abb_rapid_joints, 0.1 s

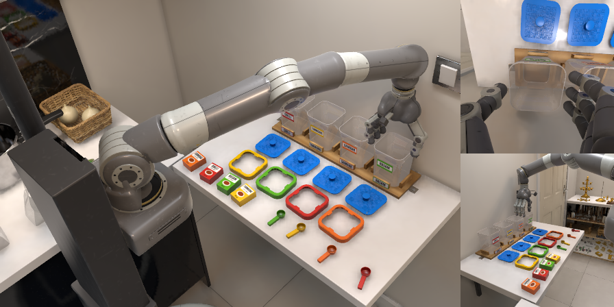R joints 33 71 30 43 -54 84 -126, 759 -286 154, 0 0 -100, 1 100 0, 104, tips 0 -65 176, 30 62 179, 0 62 179, -30 62 178. Torso joints 907. Camera -301 -829 1193, 46 58 -67, 71 -70 -11
MoveAbsJ [32.8,71.1,29.6,43.0,-53.9,84.4,-126.1], vmax, fine, tool0;
g_MoveTo 103.8;
Set_thumb [0.0,-65.3,176.0];
Set_index [30.3,61.6,178.7];
Set_middle [0.0,61.8,178.5];
Set_ring [-30.3,62.2,178.4];
Set_torso [907.1];

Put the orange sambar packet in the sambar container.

MoveAbsJ [32.7,70.5,29.4,42.6,-53.8,85.7,-126.8], vmax, fine, tool0;
g_MoveTo 104.3;
Set_thumb [0.0,-65.4,176.1];
Set_index [30.3,62.0,178.7];
Set_middle [0.0,62.2,178.5];
Set_ring [-30.3,62.6,178.4];
